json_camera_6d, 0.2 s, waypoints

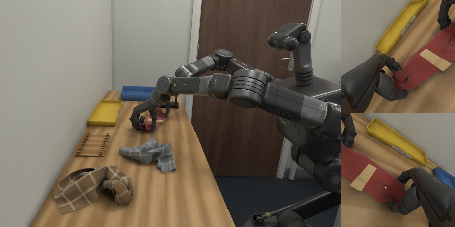R -57 1 1304, -8 96 29, -98 -13 15, 47, tips 15 12 124, 24 72 125, 6 76 125, -10 40 66, -21 39 59. L -108 57 1125, -6 93 36, 92 19 -34, 49, tips 15 -11 124, 23 -76 125, 6 -75 125, -10 -40 66, -21 -39 60. Base. Camera 1231, 6 -95 -32
{"right": {"position": [-0.057, 0.001, 1.304], "rotation": [-0.180, 0.268, -0.946, -0.980, -0.127, 0.150], "gripper": 0.047, "thumb": [0.015, 0.012, 0.124], "index": [0.024, 0.072, 0.125], "middle": [0.006, 0.076, 0.125], "ring": [-0.010, 0.040, 0.066], "little": [-0.021, 0.039, 0.059]}, "left": {"position": [-0.108, 0.057, 1.125], "rotation": [0.380, -0.309, 0.872, 0.923, 0.186, -0.337], "gripper": 0.049, "thumb": [0.015, -0.011, 0.124], "index": [0.023, -0.076, 0.125], "middle": [0.006, -0.075, 0.125], "ring": [-0.010, -0.040, 0.066], "little": [-0.021, -0.039, 0.060]}, "base": [0.000, 0.000, 0.000]}

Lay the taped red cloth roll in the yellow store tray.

{"right": {"position": [-0.058, 0.002, 1.305], "rotation": [-0.180, 0.270, -0.946, -0.980, -0.131, 0.149], "gripper": 0.038, "thumb": [0.015, 0.017, 0.124], "index": [0.024, 0.067, 0.125], "middle": [0.006, 0.072, 0.125], "ring": [-0.010, 0.040, 0.066], "little": [-0.022, 0.039, 0.059]}, "left": {"position": [-0.109, 0.059, 1.125], "rotation": [0.380, -0.309, 0.872, 0.923, 0.191, -0.335], "gripper": 0.040, "thumb": [0.015, -0.015, 0.124], "index": [0.023, -0.071, 0.125], "middle": [0.006, -0.070, 0.125], "ring": [-0.010, -0.040, 0.067], "little": [-0.021, -0.039, 0.060]}, "base": [0.000, 0.000, 0.000]}
